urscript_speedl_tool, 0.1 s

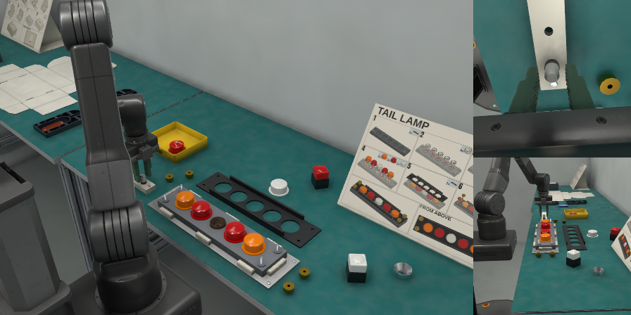R -298 856 1198, 0 100 0, 70 0 72, 28. Base. Camera 902, -1 55 83, 100 2 0

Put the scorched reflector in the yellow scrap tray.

speedl(in_tool([-0.022, 0.001, -0.090, 0.00, 0.00, 0.00]), a=5)
rq_move(120)
set_base([0.000, 0.000, 0.00])
